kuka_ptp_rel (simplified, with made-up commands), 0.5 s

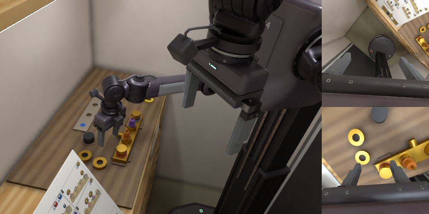R joints -4 1 -7 101 7 -92 53, 448 -188 112, 8 1 -100, -78 -62 -7, 66. L joints 166 48 -132 126 -83 48 164, 354 230 532, 0 0 -100, 19 -98 0, 110. Torso joints 936. Base. Camera 564 512 809, -31 -73 -61, -94 31 11

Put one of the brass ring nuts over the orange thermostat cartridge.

R: PTP_REL {A1 10.18, A2 -1.49, A3 -2.83, A4 -19.40, A5 -6.95, A6 4.17, A7 -8.68}
L: PTP_REL {A1 0.20, A2 0.17, A3 0.07, A4 0.25, A5 -0.09, A6 0.07, A7 0.11}
